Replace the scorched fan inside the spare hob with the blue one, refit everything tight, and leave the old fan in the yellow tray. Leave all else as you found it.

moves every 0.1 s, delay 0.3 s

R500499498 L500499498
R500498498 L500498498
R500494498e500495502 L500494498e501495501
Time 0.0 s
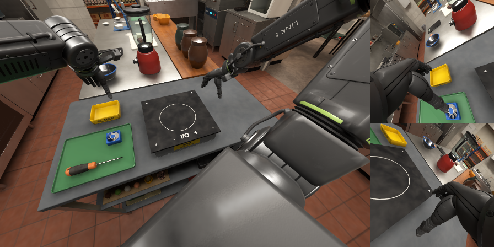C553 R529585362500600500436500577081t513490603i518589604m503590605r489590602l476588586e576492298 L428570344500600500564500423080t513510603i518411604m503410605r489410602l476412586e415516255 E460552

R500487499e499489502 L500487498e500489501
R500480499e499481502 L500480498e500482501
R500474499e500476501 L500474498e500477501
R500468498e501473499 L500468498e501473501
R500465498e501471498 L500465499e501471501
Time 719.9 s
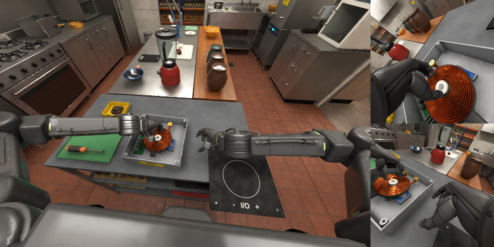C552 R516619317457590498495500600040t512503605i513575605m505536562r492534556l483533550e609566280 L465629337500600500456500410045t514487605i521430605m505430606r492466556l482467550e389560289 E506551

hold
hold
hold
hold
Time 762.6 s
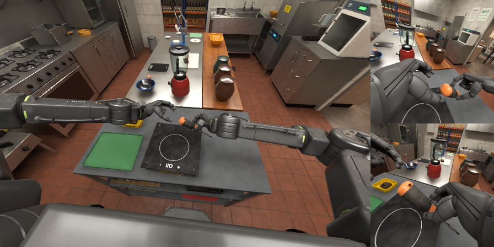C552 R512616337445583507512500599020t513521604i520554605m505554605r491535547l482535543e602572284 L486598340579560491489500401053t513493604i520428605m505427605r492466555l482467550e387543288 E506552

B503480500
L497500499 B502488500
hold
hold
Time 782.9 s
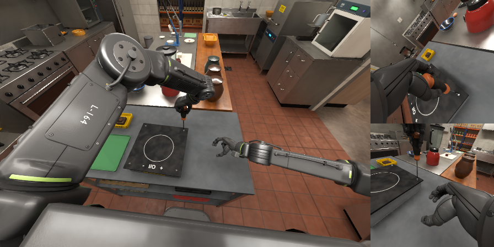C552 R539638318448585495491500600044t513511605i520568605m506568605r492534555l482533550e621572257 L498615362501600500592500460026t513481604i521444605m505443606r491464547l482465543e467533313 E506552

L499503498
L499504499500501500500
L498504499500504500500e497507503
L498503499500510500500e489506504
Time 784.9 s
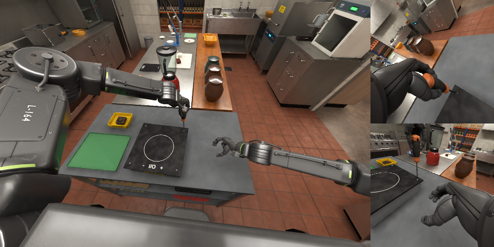C552 R539638318448585495491500600044t513511605i520568605m506568605r492534555l482533550e621572258 L499617361498600498439497421026t513482604i520444605m506443605r491464547l482465543e425539314 E506551

L499500499499559498500
L499500498499562497500
L500500497499562497500e544525511
L501500497499557497500
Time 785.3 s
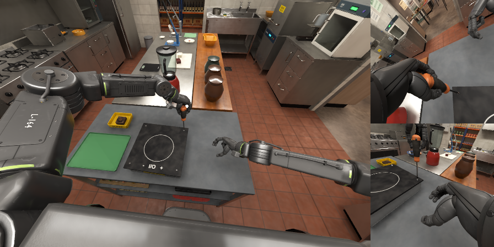C552 R539638318448585495491500600044t513511605i520568605m506568605r492534555l482533550e621572258 L499617362497600500406497466026t513482604i520444605m506443605r491464547l482465543e421550313 E506552

L501500497499547498500
L501500497499531498500t503479494m499509497
hold
hold
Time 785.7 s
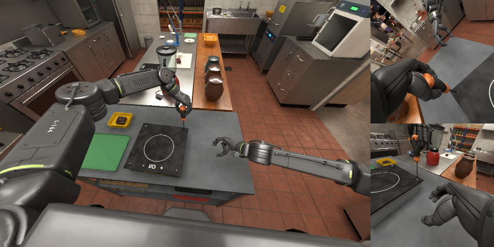C552 R539638318448585495491500600044t513511605i520568605m506568605r492534555l482533550e621572258 L498617362499600500405498531026t513482604i520444605m506443605r491464547l482465543e431559316 E506551

hold
hold
hold
L499496498500498500500
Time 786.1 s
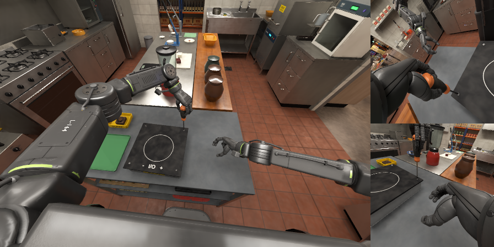C552 R539637318448585495491500600044t513511605i520568605m506568605r492534555l482533550e621571257 L499617362500600500417500555025t514481604i520443605m505443605r491464547l482465543e439561317 E506551

L499492498500495500500
L499492498500486500500e485492499
L499494498500474500500e472491496
L499497498500457500500e460488493
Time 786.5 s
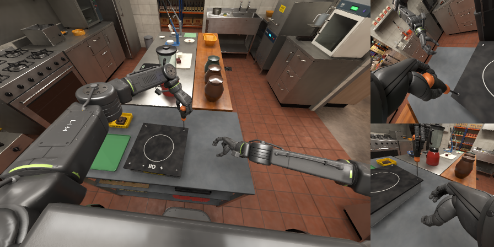C552 R539638318448585495491500600044t513511605i520568605m506568605r492534555l482533550e621571257 L499617362500600500416500555025t514481604i520443605m505443606r491464547l482465543e440561317 E506552

L498498498500443500500t500480494
R499499499 L499498498500436500500
L500498497501435499500e475455492
L501498497501440498500
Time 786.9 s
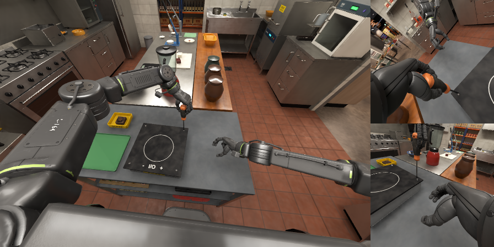C552 R539638318448585495491500600044t513511605i520568605m506568605r492534555l482533550e621572257 L499616362498600500403499526025t514481604i520443605m505443606r491464547l482465543e432558316 E506552

L501498496501446497500
L500498496500451497500e511460498
L500498496500449498500e506488500
L500498498500441498500e508508504
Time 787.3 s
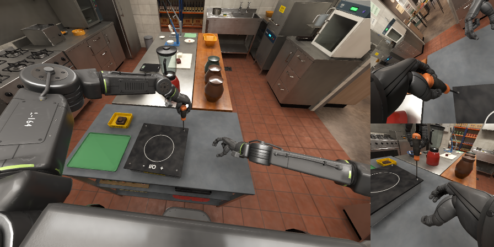C552 R539638318448585495491500600044t513511605i520568605m506568605r492534555l482533550e622572258 L499616362497600500409497458025t513481604i520443605m505443606r491464547l482465543e422546313 E506552

L500497500502433498500
L500496502503428499500e534510511
L501497501503425500500e547503511
L501497500502425500500e563494510
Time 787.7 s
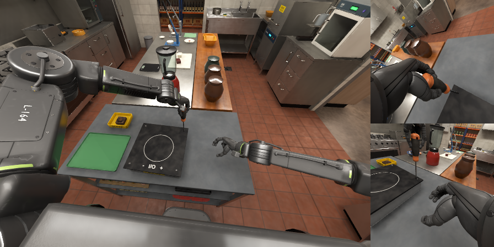C552 R539638318448585495491500600044t513511605i520568605m506568605r492534555l482533550e621572258 L498616360498600497448497415025t513481604i520443605m505443606r491464547l482465543e424538313 E506552

L501498498502425501500e572486505
L500498498501425501500e580482499
L499498497501430502500e578486494
L499497498501441501500e569490491
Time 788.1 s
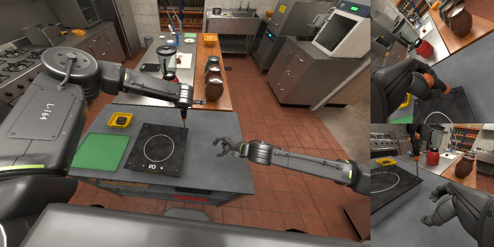C552 R539638318448585495491500600044t513511605i520568605m506568605r492534555l482533550e621572258 L499616361501600498526498403025t513481604i520443605m505443606r491464547l482465543e436539316 E506552

L500496498501456501500e553493489
L501496498500474500500e534496492
L500497498
hold
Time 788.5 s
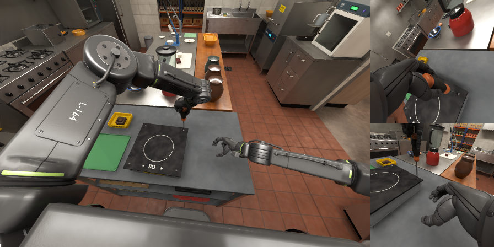C552 R539638318448585495491500600044t513511605i520568605m506568605r492534555l482533550e621572258 L498616361500600500584500445025t513481604i520443605m505443606r491464547l482465543e459534315 E506552

hold
hold
hold
hold
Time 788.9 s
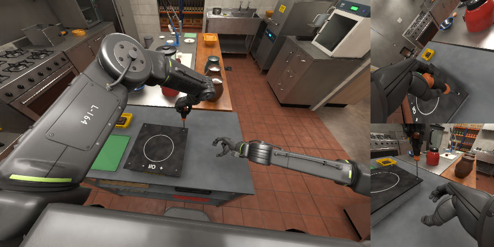C552 R539638318448585495491500600044t513511605i520568605m506568605r492534555l482533550e621572258 L499615361500600500591500460025t513481604i520443605m505443606r491464547l482465543e467533313 E506551

L498500498
L497502498
L497504498
L498505499501504500500e496508503
L499504499501510500500e489507504
L499502500501521500500e482501504
